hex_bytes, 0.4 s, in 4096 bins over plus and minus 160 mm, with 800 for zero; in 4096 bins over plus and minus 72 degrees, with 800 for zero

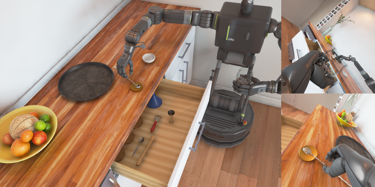R -159 968 1108, 10 98 -15, -70 -4 -71, 21, tips 15 29 124, 21 65 125, 4 65 125, -13 65 122, -28 67 109. L 439 912 950, -70 0 71, 71 1 70, 51, tips 13 -15 123, 21 -86 124, 4 -77 126, -13 -83 121, -30 -87 110. Camera 1254, -6 71 70, 100 9 0

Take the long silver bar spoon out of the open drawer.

7E78048898078027E4C7D8008008008008008008008008008008008008008008008008008008008008009F3800800800800800800800800800800800800800800800
